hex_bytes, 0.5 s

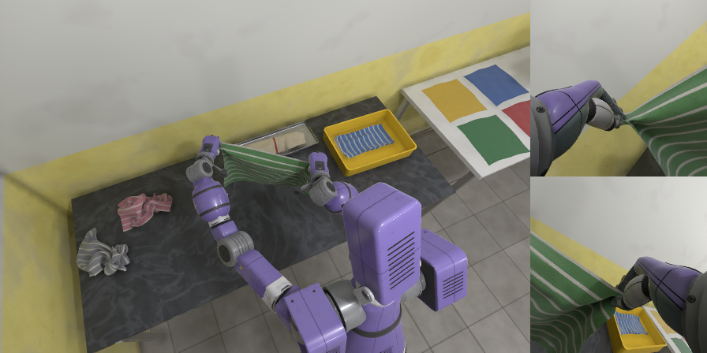R 185 972 603, 3 87 49, 4 -49 87, 0, tips 14 39 125, 20 51 126, 4 51 125, -12 47 121. L -194 982 687, 5 87 50, -8 50 -86, 0, tips 14 -48 123, 22 -53 126, 4 -46 125, -12 -47 121. Base. Camera 1308, 0 87 49, 100 0 0

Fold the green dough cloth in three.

800800800800800800FE6800800800800800800800800800800800800800800800800800800FFF800800800800800800800800800800800800800800800
